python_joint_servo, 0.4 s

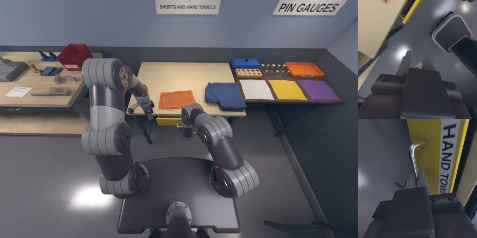R joints -25 69 38 78 24 -46 -88, 491 -58 698, 68 -1 -73, 73 0 68, 12. L joints 0 30 15 105 0 30 -60, 443 192 942, 0 0 -100, -87 -50 0, 34. Torso joints 730. Base. Head 0 58. Camera 10 0 1592, 53 0 -85, 0 -100 0
right.servo_j([-0.442, 1.197, 0.656, 1.353, 0.423, -0.808, -1.533])
right.gripper.move(0.012)
left.servo_j([0.006, 0.517, 0.254, 1.835, -0.004, 0.532, -1.051])
left.gripper.move(0.034)
torso.move(0.730)
base.move(0.000, 0.000, 0.000)
head.move(-0.001, 1.011)

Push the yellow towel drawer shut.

right.servo_j([-0.433, 1.209, 0.645, 1.333, 0.413, -0.809, -1.545])
right.gripper.move(0.000)
left.servo_j([0.006, 0.520, 0.253, 1.832, -0.004, 0.534, -1.051])
